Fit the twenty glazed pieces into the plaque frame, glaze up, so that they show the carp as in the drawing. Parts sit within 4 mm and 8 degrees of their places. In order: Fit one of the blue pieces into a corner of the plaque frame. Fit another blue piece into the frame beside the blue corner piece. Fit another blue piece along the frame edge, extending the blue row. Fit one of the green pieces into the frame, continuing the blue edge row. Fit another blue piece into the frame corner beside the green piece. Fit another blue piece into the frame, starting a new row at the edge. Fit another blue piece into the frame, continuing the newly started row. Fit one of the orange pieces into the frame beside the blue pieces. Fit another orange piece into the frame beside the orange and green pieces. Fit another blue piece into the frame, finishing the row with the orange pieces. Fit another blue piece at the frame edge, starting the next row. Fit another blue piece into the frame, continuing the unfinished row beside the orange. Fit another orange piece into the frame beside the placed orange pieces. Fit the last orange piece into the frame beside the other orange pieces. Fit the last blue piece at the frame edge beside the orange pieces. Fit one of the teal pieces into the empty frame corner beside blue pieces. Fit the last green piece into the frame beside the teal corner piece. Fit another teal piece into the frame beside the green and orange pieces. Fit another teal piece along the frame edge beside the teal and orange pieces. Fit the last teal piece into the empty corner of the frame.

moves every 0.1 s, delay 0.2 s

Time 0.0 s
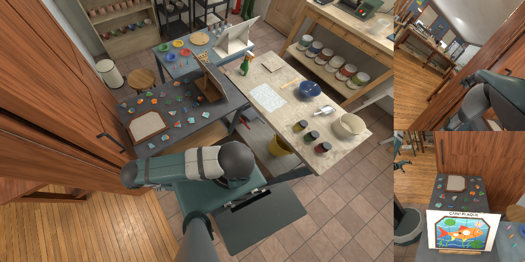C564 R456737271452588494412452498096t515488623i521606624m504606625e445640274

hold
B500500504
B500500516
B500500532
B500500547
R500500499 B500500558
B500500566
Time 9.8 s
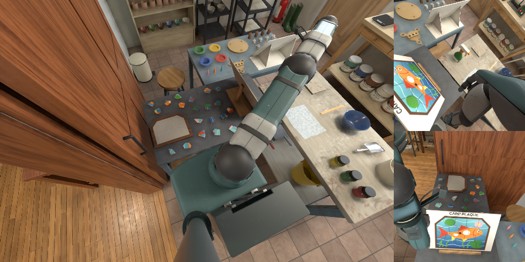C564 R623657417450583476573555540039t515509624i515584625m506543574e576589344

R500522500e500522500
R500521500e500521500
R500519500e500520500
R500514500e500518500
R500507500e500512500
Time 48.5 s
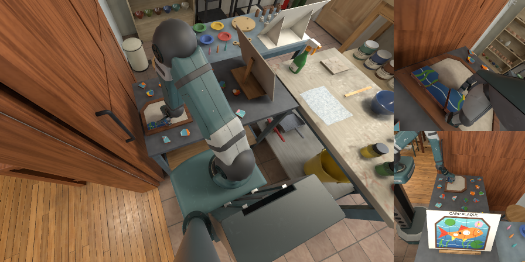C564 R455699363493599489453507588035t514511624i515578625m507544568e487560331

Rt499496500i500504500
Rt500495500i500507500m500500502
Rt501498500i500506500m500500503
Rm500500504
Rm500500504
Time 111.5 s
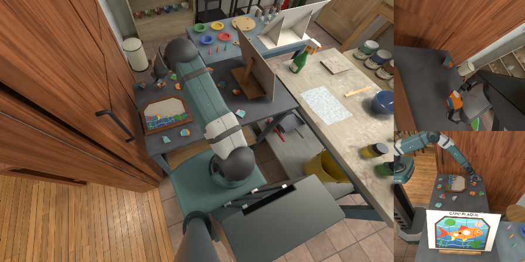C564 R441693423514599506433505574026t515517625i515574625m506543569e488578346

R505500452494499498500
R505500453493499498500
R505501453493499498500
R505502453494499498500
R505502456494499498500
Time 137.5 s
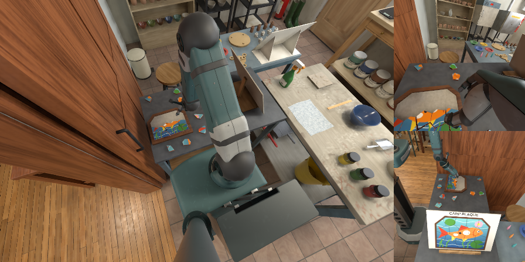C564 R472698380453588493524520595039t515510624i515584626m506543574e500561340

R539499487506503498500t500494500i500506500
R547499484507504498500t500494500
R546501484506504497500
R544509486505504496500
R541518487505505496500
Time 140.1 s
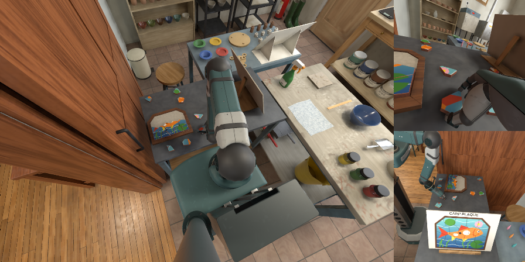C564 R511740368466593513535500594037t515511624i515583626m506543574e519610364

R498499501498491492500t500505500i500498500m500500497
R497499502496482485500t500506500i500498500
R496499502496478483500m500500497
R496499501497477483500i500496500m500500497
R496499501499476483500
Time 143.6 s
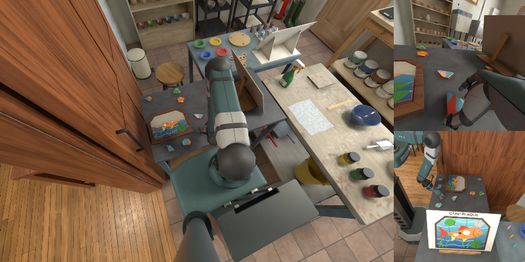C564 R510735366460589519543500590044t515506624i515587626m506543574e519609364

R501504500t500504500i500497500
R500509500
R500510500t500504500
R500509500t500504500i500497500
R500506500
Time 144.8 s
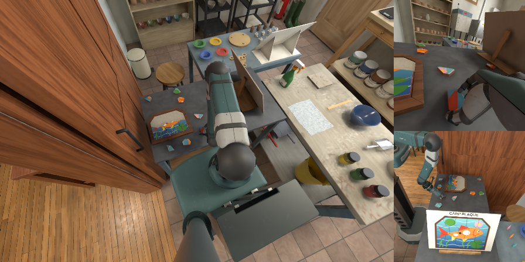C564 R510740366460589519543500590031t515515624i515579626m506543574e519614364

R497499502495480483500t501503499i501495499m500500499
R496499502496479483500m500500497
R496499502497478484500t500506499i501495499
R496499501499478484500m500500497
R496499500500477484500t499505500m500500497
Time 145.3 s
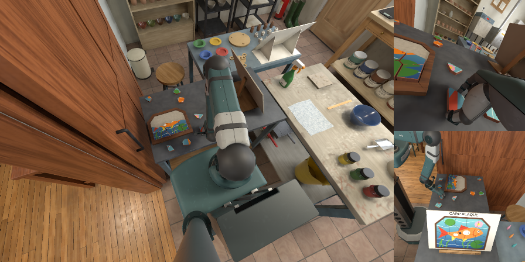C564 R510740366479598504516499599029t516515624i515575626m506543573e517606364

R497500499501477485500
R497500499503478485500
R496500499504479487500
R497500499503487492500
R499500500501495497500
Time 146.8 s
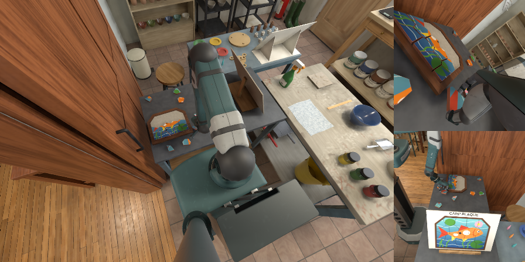C564 R497730368513599504453503588029t514515624i515575625m506543569e502590357

R446499506495491500500
R446500506495492500500
R447500506496493500500
R447500505496493500500
R447500505496494499500
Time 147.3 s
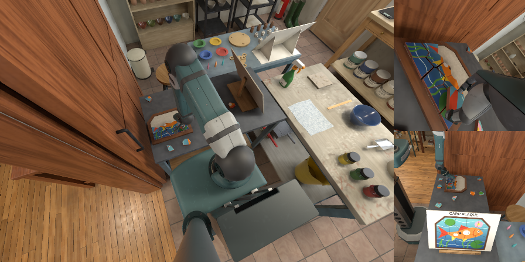C564 R470730371514599497438511577029t516515625i515575625m506543569e486586348

R447499506496494499500t499505499
R447500506496495499500
R449501505496496499500
R458502504497497499500
R469502503498498500500
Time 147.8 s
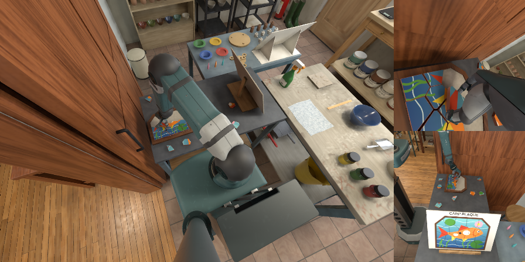C564 R444730374516598492430518569029t516515624i515576625m506543569e474589341

R484502501
R495501500
hold
hold
R501502499
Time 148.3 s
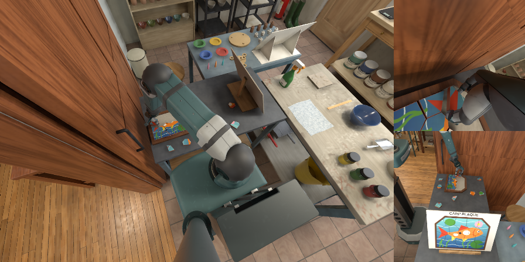C564 R428731376518598488428522565029t515515624i515576625m506543569e469594339

R502504500500499500500
R502505500
R501505500
R500506500
R500506500
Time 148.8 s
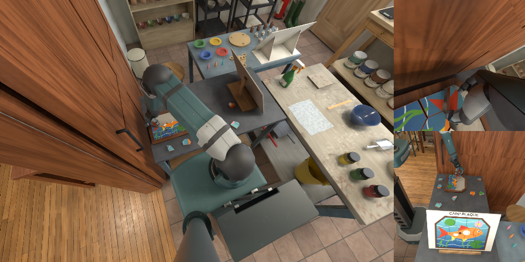C564 R428732376518598488427522565029t515515624i515576625m506543569e469595339

R500504500
R500503499
R500502498
R500501498
hold
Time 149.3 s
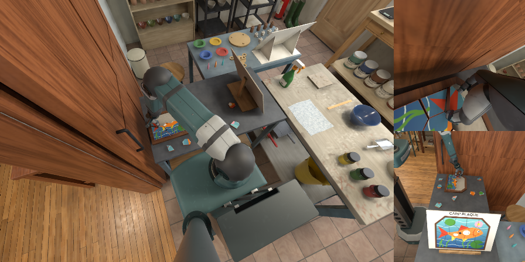C564 R428735376518598488427522565029t515515624i515576625m506543569e468598339

hold
R500500500
hold
Rt501504500i500496500
Rt500501500i500499500
Rt500499500i500501500
Rt500497500i500503500
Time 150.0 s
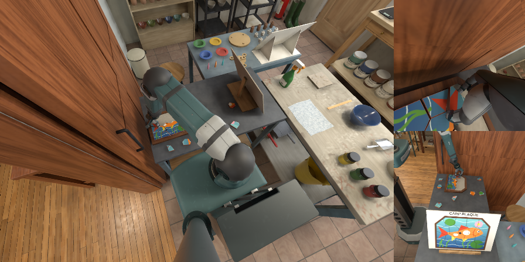C564 R428736375518598488427521565029t515515624i515576626m506543569e468598339

Rt500495500i500505500
Rt500495500i500506500m500500503
Rt500498500m500500504
Rm500500504
Rm500500503
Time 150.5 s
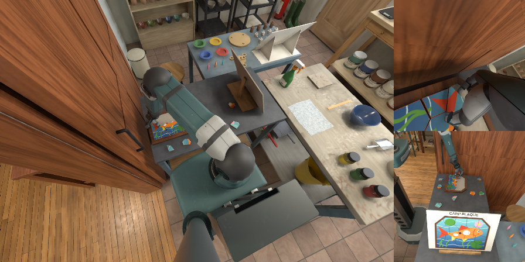C564 R428735375518598488427521565037t515510624i515581626m506543570e468598339

hold
Ri500502500
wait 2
R503490498501499500500t500496500i500507499
R509481495502498500500i500508499
R523482486504495500500i500504500
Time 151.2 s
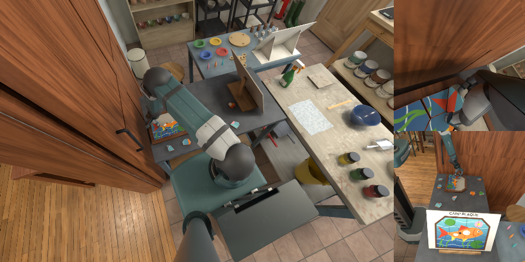C564 R428735375518598488427521565037t515511624i515583626m506543574e468598339

R537488476507492500500i500499500
R544494473508491500500
R546498472509491499500
R546500472509491499500
R546501472510491499500
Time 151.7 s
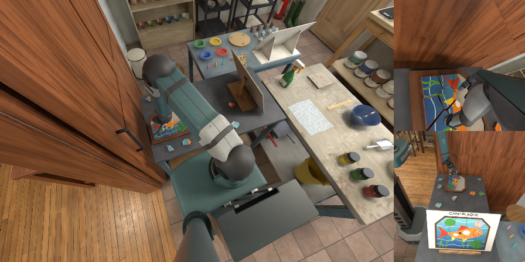C564 R445728365518598502419514558044t515507624i515587625m506543574e472586338

R546502472511491499500
R546503472512492499500
R546508472512493499500
R543513474512494499500
R533517480510496499500
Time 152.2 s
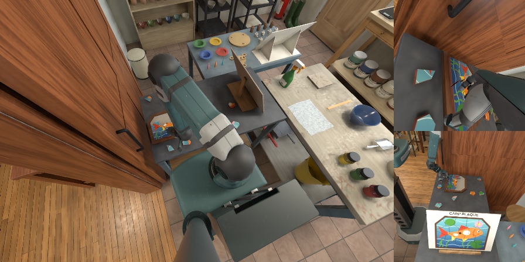C564 R469728351518595525411504546043t515506624i515587625m506543574e475588342

R520519488506498499500
R510513495503499499500
R503505499
R501501500
hold
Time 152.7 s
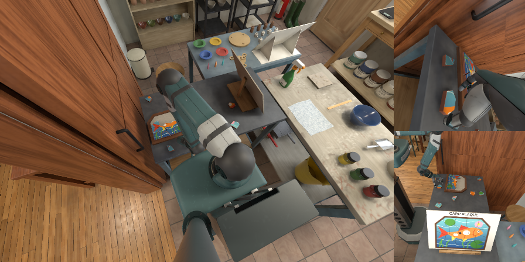C564 R481735343517591538409500541043t515506624i515587625m506543574e476607347

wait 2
R500504500t500505500i500494500
R500509500
R500510500501499500500i500494500
R500509500t500504500i500495500
R500506500500500500500t500504500i500495500
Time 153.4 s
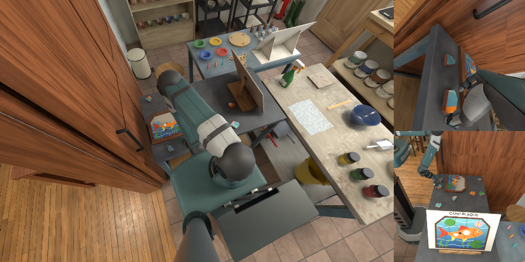C564 R481737343517591538409500541038t515510624i515583625m506543574e476609348

Ri500495500
Rt500499500i500500501
R500499500499502501500t500503500i500497500m500500499
R500499502493510504500m500500497
R501499504486519508500t500505500i500495500
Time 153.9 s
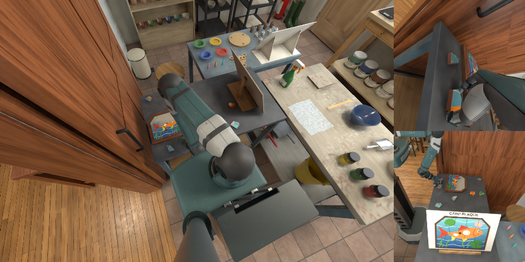C564 R481740343517591539409500541033t515513624i515578625m506543574e476612348

R501499504484524510500m500500497
R501499504485525511500m500500497
R502499504487525512500
R503499503489526513500t501504500m500501498
R503500502491526514500
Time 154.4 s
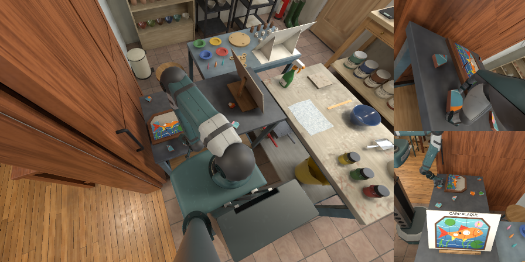C564 R481740344512599513427500569032t514513624i515577626m506543570e479606350

R504500502492526515500
R504500501494526516500
R505501500495525517500
R504501500496525519500
R505501500498524520500
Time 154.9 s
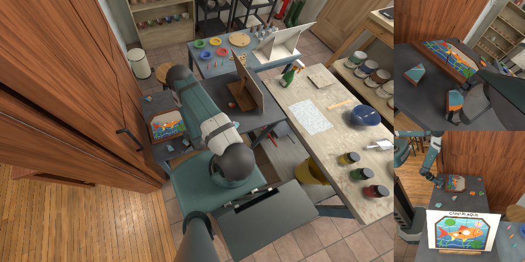C564 R482740344485599495469500595032t515514625i515577626m506544568e484608353

R505502499500523521500
R504502498501520521500
R503501499501512513500
hold
hold
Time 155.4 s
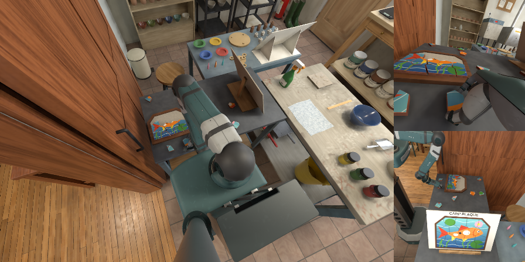C564 R483740344449586506512500599032t515514625i515577626m506544568e487622355

R500500500500500500500
hold
R500499500
R500492500
R498484502
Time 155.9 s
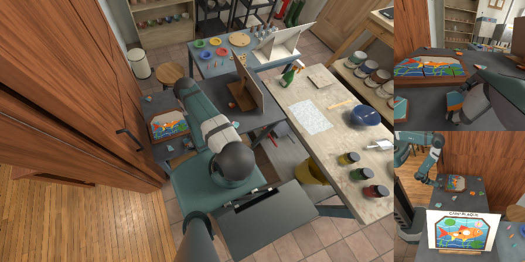C564 R483740344446584508515500599032t515514625i515577626m506544568e488624355

R489479510499499500500
R477479520497498500500
R468485528495498500500
R463492532495498500500
R462496533495498500500
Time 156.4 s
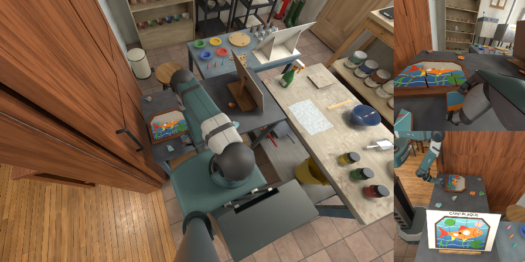C564 R478732349445584506514502599032t515514625i515577626m506544568e485612354

R462498533495498499500
R462499534495498499500
R462499534495499499500
R463499533494499499500
R464500532494500498500
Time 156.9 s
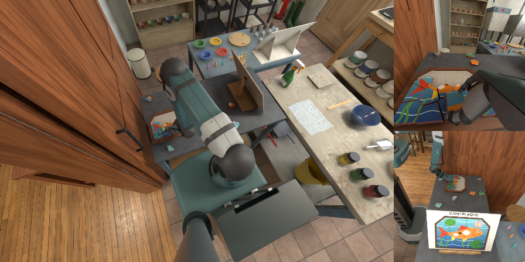C564 R457730366446584495510512599032t515514625i515577626m506544568e480597349

R471501527496500498500
R480502519498500499500
R490502510499500500500
hold
R501500501500500500500
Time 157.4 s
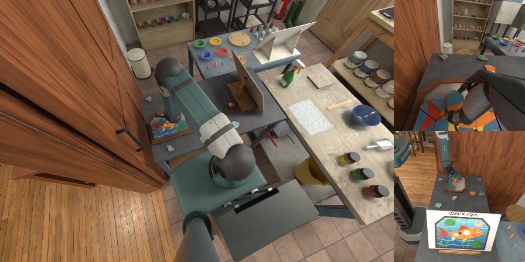C564 R441731380448584488509520598032t515514625i515577626m506544568e477596346

Rt499504499i501496499
hold
R500500500
R500502500501499500500
R500505500501498499500
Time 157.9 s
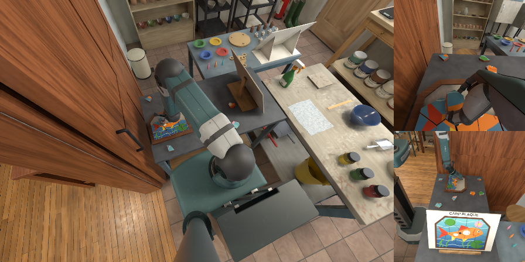C564 R439731382448584487510521597031t514514624i515577625m506544568e477596346

R500506500
R500506500
R500505500
R500505499
R500504499t501504500
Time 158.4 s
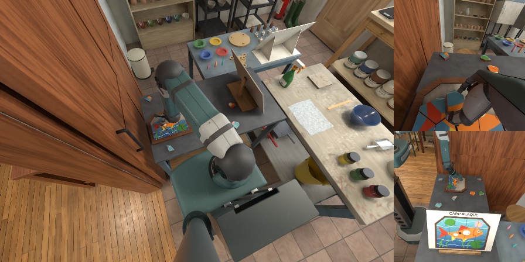C564 R439734382449585487508520598031t514514624i515577625m506544568e477598347

R500502499
R500501498
R501501497501499500500
hold
R500500500500500500500
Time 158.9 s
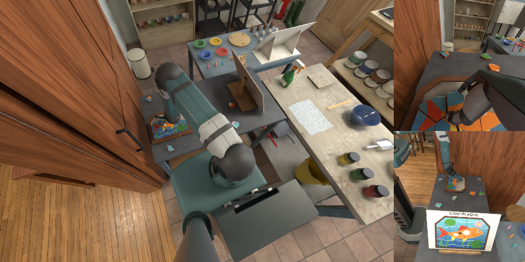C564 R439735381449585487508520598031t514514624i515577625m506544568e476600347

hold
hold
R500500500t501503500i500497500
Rt500501500i500499500
Rt500499500i500501500
Rt500497500i500503500
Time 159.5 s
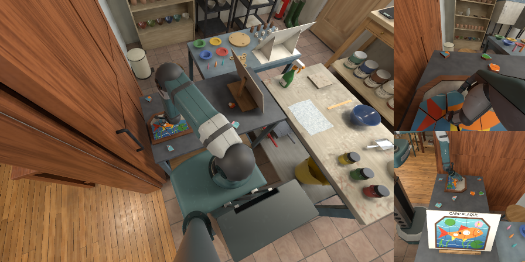C564 R439736381449585487507519598032t514514624i515577625m506544568e476600347

Rt500495500i500505500
Ri500506500m500500503
Rt501498500m500499504
Rm500499505
hold
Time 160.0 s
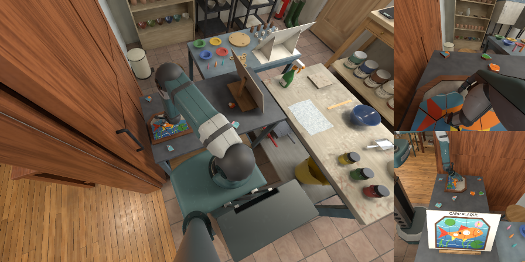C564 R439736381449585487507519598039t514509624i515583625m506544569e476600347

Rm500500502
hold
hold
R503490501500500499500t500499500i500503500
R509480503500500498500m500500501
R525481507501499495500i500501500
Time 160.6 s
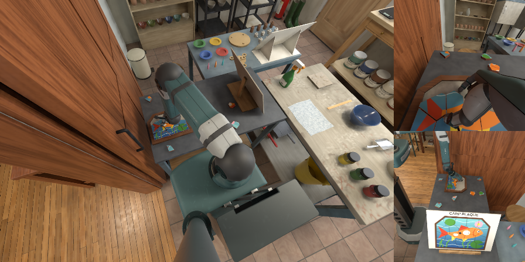C564 R439736381449585487507519598039t515509624i515583625m506543574e476600347

R540488512501499492500
R547494515501499491500
R548497515502499491500
R549499514502499492500
R550499515502500492500
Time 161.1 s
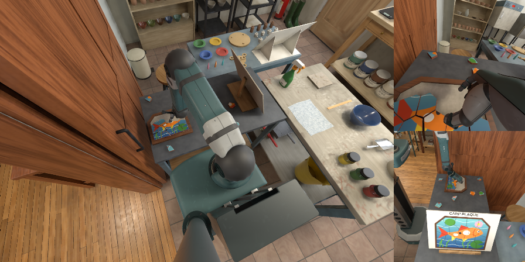C564 R458728386460591488508517598041t515508624i515586625m506543575e486591350

R551499516501500492500
R551500516501500492500
R551500516502500493500
R551499516502501493500
R551499515501501493500
